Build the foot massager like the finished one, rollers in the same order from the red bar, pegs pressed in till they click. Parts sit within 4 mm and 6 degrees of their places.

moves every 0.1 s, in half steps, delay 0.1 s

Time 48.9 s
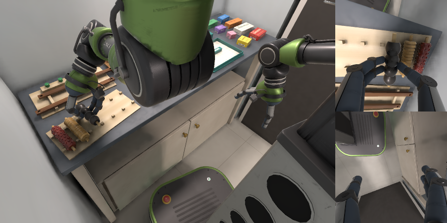C550 R584636372489598518450479584126t500425646i512574647m488574647e617528317 L439620352490599488435485425025t500521645i512479646m488479646e498537302

L600476590512506489500
L607492599512506486500
L609498603512506486500
L609500603513508485500
L611500604514508486500
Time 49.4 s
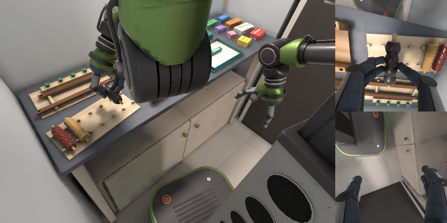C550 R584636372489598518450479584126t500425646i512574647m488574647e617528317 L457613369496600496431494427025t500521645i512479646m488479646e497537304

L611500602514508486500
L604502596513506488500
L595504586512506486500
L572516564
L546524542
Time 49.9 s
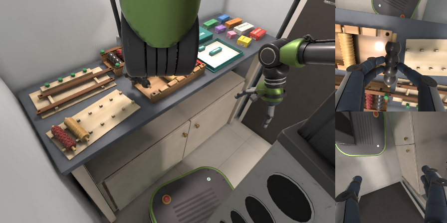C550 R584636372489598518450479584126t500425646i512574647m488574647e617528317 L478614389504600505428506431025t500521645i512479646m488479646e496537315

L523522519503502497500
hold
hold
L500500497501500498500
L500500497
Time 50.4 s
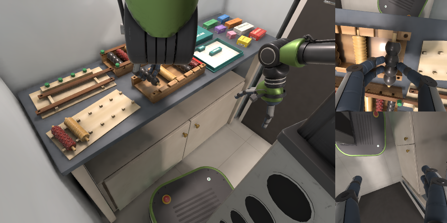C550 R584637372489598518450479584126t500425646i512574647m488574647e617528317 L485617395507600507427510432025t500521645i512479646m488479646e496536320

hold
hold
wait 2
L500512497
L500526497502500501500
L501534498
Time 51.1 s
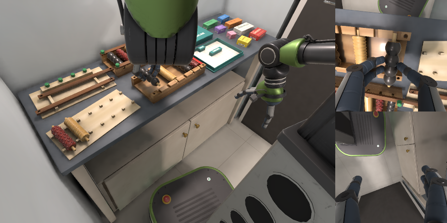C550 R584636372489598518450479584126t500425646i512574647m488574647e617528317 L484618394508599507427510432025t500521645i512479646m488479646e496536320

L501534498
L501530498
L500526497t500493498i500507498m500507498
L501518498t500498499i500502499m500502499
Lt500501500i500499500m500499500
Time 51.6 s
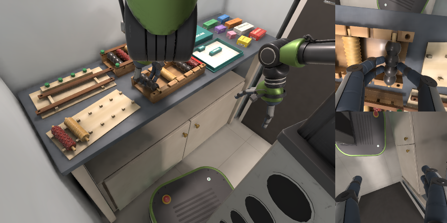C550 R584637372489598518450479584126t500425646i512574647m488574647e617528317 L485624394507599507427510432025t500522645i512479646m488479646e496536322

Lt500502500i500498500m500498500
Lt500501500
hold
hold
L498478499
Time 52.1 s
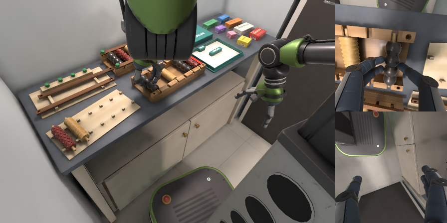C550 R584637372489598518450479584126t500425646i512574647m488574647e617528317 L485626394507599507427510432030t500524645i512477646m488477647e496536322

L495456493
L475436476497498503500i500499500m500499500
L454432453495496503500
L427450428492496506500t500501500
L409472410491494508500
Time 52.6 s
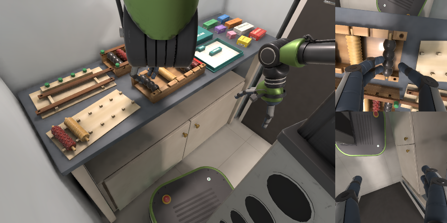C550 R584637372489598518450479584126t500425646i512574647m488574647e617528317 L482617392506600506427509432030t500524645i512477646m488477647e496536317

L398488398488494511500
L393496394490494512500
L393498394490494512500
L393500394490494512500
L393500394487494512500
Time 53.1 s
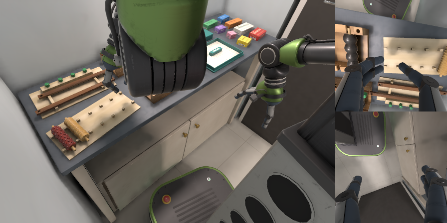C550 R584636372489598518450479584126t500425646i512574647m488574647e617528317 L462614372500600500430500429031t500525645i512476647m488476647e497537304

L393500394487494512500
L392500395487494512500
L397502399490494512500
L412514415491496511500
L432526432492496509500
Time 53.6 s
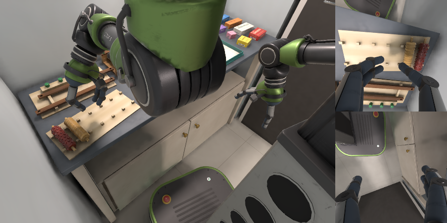C550 R584636372489598518450479584126t500425646i512574647m488574647e617528317 L440614351494599492434490426031t500525645i512476647m488476647e500537299

L457540458
L478544479
L492534494
hold
hold
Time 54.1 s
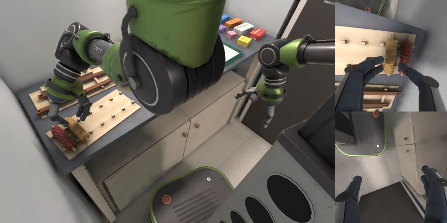C550 R584636372489598518450479584126t500425646i512574647m488574647e617528317 L431621342490599488435485425031t500525645i512476647m488476647e500537301

hold
hold
hold
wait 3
L500512497
L497524495
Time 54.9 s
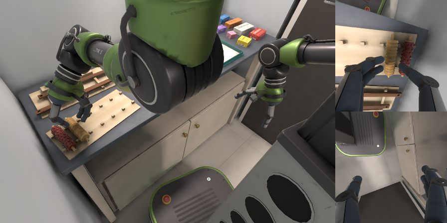C550 R584636372489598518450479584126t500425646i512574647m488574647e617528317 L431622342490599488435485425031t500525645i512476647m488476647e500537301

L497532495
L498534496
L498532499
L498528499
L500518500
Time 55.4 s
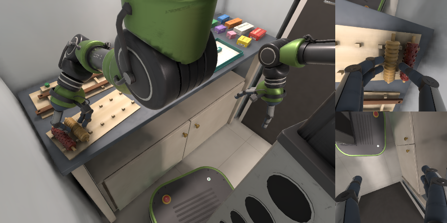C550 R584636372489598518450479584126t500425646i512574647m488574647e617528317 L430628342490599488435485425031t500525645i512476647m488476647e498537303

L501510498
hold
L501500498t500497500i500504500m500504500
Lt500496500i500505500m500505500
Li500505500m500505500
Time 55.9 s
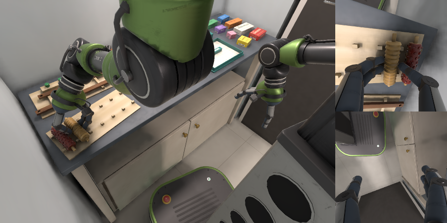C550 R584636372489598518450479584126t500425646i512574647m488574647e617528317 L430630342490599488435485425029t500524645i512478647m488478647e497537304

Lt500500501i500501500m500501500
Lt500496499i500503499m500503499
Lt500491497i500506498m500506498
Lt500489496i500508497m500508497
hold
Lt500490497i500509497m500509497
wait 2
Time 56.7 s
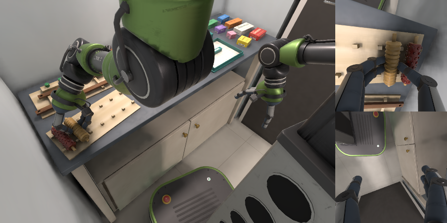C550 R584636372489598518450479584126t500425646i512574647m488574647e617528317 L430630342490599488435485425025t500522645i512480646m488480646e497537304

L500478500
L502456501
L509424508
L521406518500502500500
L549418544501502498500
L577446570504504495500
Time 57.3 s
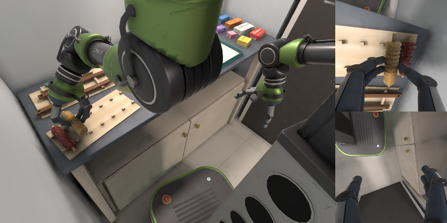C550 R584636372489598518450479584126t500425646i512574647m488574647e617528317 L431620343490599489435484425025t500522645i512480646m488480646e500537300

L597476590505504494500
L605490599505504494500
L606498601505504494500
L608500602505504494500
L609502600506504492500
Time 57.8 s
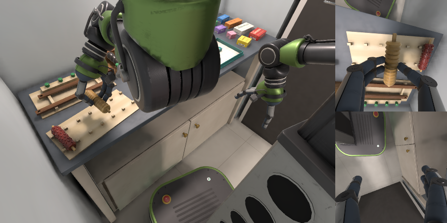C550 R584636372489598518450479584126t500425646i512574647m488574647e617528317 L449613359492599491433488427025t500521645i512480646m488480646e498537301

L609500603506504492500
L611500602506504492500
L608500602506504492500
L609500600506504492500
L608500602506504492500
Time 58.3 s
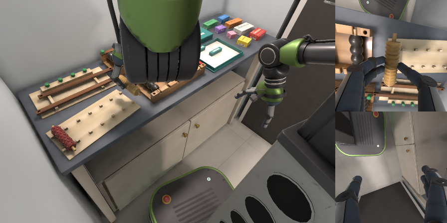C550 R584636372489598518450479584126t500425646i512574647m488574647e617528317 L470613380495600495431493428025t500521645i512480646m488480646e496537312

L609500603506504492500
L608500602506504492500
L609498600506504492500
L607498599505504494500
L601500594505504494500
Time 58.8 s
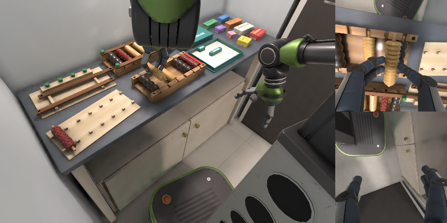C550 R584637372489598518450479584126t500425646i512574647m488574647e617528317 L492614401500600499428499430025t500522645i512480646m488480646e499533331

L591502585505502494500
L567512560504502495500
L544520538
L523520517
hold
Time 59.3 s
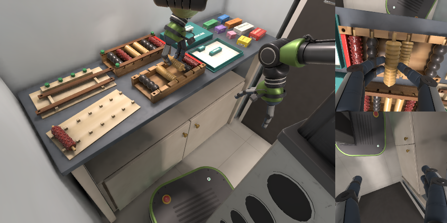C550 R584637372489598518450479584126t500425646i512574647m488574647e617528317 L509616417502600502427503432025t500522645i512480646m488480646e505525350

hold
L498500499501500498500
hold
hold
hold
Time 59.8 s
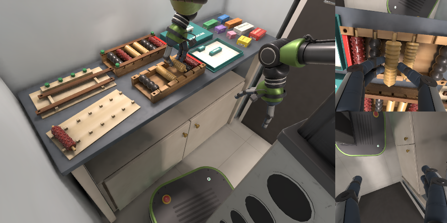C550 R584637372489598518450479584126t500425646i512574647m488574647e617528317 L510617418503600502427504432025t500522645i512480646m488480646e506524352

L500498497
hold
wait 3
L497512497
L497524497
L497532497503500500500
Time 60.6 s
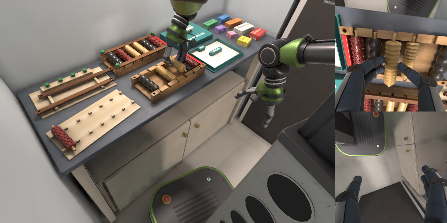C550 R584637372489598518450479584126t500425646i512574647m488574647e617528317 L510618418503600503427504432025t500522645i512480646m488480646e506524352

L500532497
L500528497
L500524497500500500500t500493498i500507498m500507498
L500518497t500497499i500502499m500502499
Lt500501500i500499500m500499500
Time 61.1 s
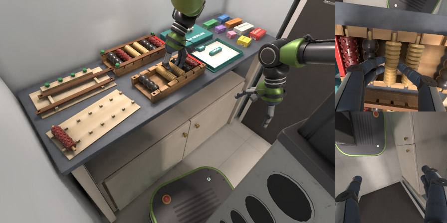C550 R584637372489598518450479584126t500425646i512574647m488574647e617528317 L510624418503600503427505432025t500522645i512480646m488480646e507521356

Lt500502500i500498500m500498500
hold
hold
Li500497500m500497500
Lt500502500
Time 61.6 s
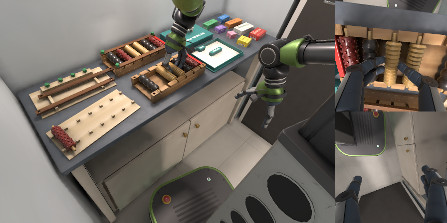C550 R584637372489598518450479584126t500425646i512574647m488574647e617528317 L510625418503600503427505432026t500522644i512480646m488479646e507520358

Li500497501m500497501
Lt500503501i500496501m500496501
hold
Lt500504501i500496501m500496501
Lt500504501i500495501m500495501
